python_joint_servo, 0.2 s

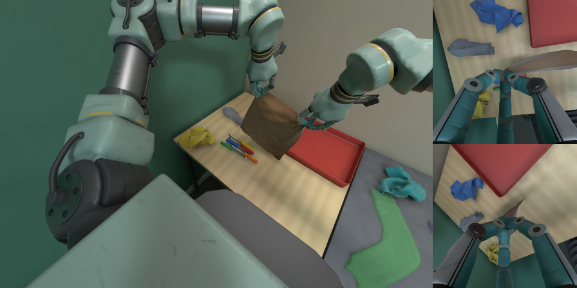R joints 109 12 -99 92 -115 86 48, 560 42 266, 35 16 -92, -92 -11 -36, 0, tips 0 -1 147, 3 9 147, -13 6 144. L joints 119 44 -109 100 -114 88 -44, 580 242 292, 38 -1 -93, 26 -96 12, 0, tips 0 6 148, 8 -6 149, -6 -3 148. Torso joints 361. Base. Camera 86 50 590, 49 41 -77, 64 -77 0
right.servo_j([1.907, 0.206, -1.720, 1.599, -2.008, 1.497, 0.844])
right.gripper.move(0.000)
right.move_thumb(0.000, -0.001, 0.147)
right.move_index(0.003, 0.009, 0.147)
right.move_middle(-0.013, 0.006, 0.144)
left.servo_j([2.074, 0.761, -1.904, 1.750, -1.982, 1.541, -0.765])
left.gripper.move(0.000)
left.move_thumb(0.000, 0.006, 0.148)
left.move_index(0.008, -0.006, 0.149)
left.move_middle(-0.006, -0.003, 0.148)
torso.move(0.361)
base.move(0.000, 0.000, 0.000)

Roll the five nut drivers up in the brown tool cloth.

right.servo_j([1.946, 0.278, -1.736, 1.686, -1.950, 1.532, 0.871])
right.gripper.move(0.002)
right.move_thumb(0.000, 0.010, 0.141)
right.move_index(-0.009, -0.005, 0.138)
right.move_middle(-0.006, 0.003, 0.140)
left.servo_j([2.100, 0.706, -1.902, 1.789, -1.935, 1.583, -0.713])
left.gripper.move(0.004)
left.move_thumb(0.000, -0.008, 0.141)
left.move_index(-0.010, 0.006, 0.138)
left.move_middle(0.009, 0.005, 0.138)
